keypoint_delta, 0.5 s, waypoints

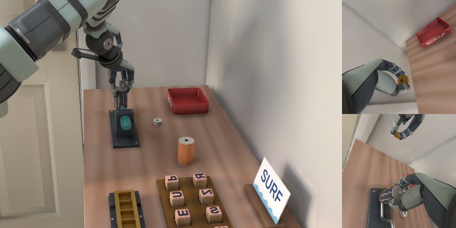R -131 513 1222, 1 100 0, 52 0 85, 31, tips 13 18 104, 20 61 105, 5 62 105, -8 34 53. L -177 456 1386, 0 100 0, -80 0 -60, 23, tips 13 -21 105, 20 -55 105, 6 -57 105, -9 -36 47. Base. Camera 1415, 1 43 90, 100 -3 0

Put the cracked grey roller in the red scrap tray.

R500463500508501513493501487t501519495i499489498m500489497r500500496 L500500500512501510489501492t501486497i499506498m499510497r500501501 B500500500
